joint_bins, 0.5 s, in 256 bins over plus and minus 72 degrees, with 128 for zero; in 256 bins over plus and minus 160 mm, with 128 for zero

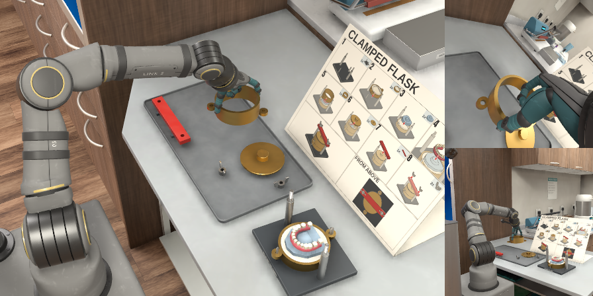R joints 101 -42 102 97 65 47 -29, 525 213 123, -6 10 -99, 97 23 -4, 57, tips 16 -2 104, 16 27 70, 0 107 101. Torso joints 529. Base. Camera 27 -698 1038, 32 62 -72, 89 -46 0

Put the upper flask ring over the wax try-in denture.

120 116 107 130 116 136 168 132 128 128 128 128 128 128 128 128 128 128 128 128 128
